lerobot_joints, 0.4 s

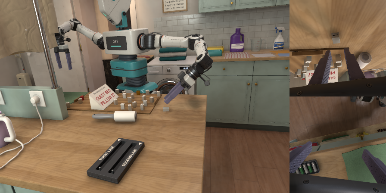R joints -18 122 24 116 -61 80 -145, 374 -343 174, 0 0 -100, 0 100 0, 128. L joints 101 100 -112 72 138 -78 -94, 369 554 62, 40 -59 -70, 83 56 0, 33. Torso joints 393. Base. Camera 1181 1081 433, -72 -60 -34, -61 79 -8
{"right_j1.pos": -18.1, "right_j2.pos": 122.1, "right_j3.pos": 24.4, "right_j4.pos": 115.6, "right_j5.pos": -61.0, "right_j6.pos": 80.0, "right_j7.pos": -145.0, "right_grip.pos": 100, "left_j1.pos": 100.6, "left_j2.pos": 99.9, "left_j3.pos": -112.0, "left_j4.pos": 71.7, "left_j5.pos": 138.2, "left_j6.pos": -77.8, "left_j7.pos": -94.2, "left_grip.pos": 26, "t1.pos": 392.6, "forward.pos": 0.0, "left.pos": 0.0, "turn_left.pos": 0.0}

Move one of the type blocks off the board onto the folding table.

{"right_j1.pos": -18.1, "right_j2.pos": 122.1, "right_j3.pos": 24.4, "right_j4.pos": 115.6, "right_j5.pos": -61.0, "right_j6.pos": 80.0, "right_j7.pos": -145.0, "right_grip.pos": 100, "left_j1.pos": 99.0, "left_j2.pos": 98.6, "left_j3.pos": -116.0, "left_j4.pos": 70.2, "left_j5.pos": 141.7, "left_j6.pos": -74.9, "left_j7.pos": -98.3, "left_grip.pos": 26, "t1.pos": 392.6, "forward.pos": -0.1, "left.pos": -0.1, "turn_left.pos": 0.0}
